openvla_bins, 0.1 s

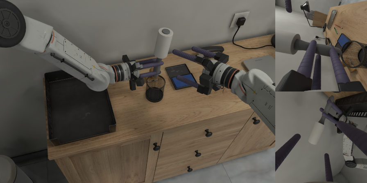R 156 -108 830, -71 -39 58, -15 90 42, 116. L 81 -104 968, 92 -21 34, 7 92 39, 42. Camera 884, 2 -61 -79

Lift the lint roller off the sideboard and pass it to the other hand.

123 122 131 134 122 139 255 128 128 128 131 132 125 71
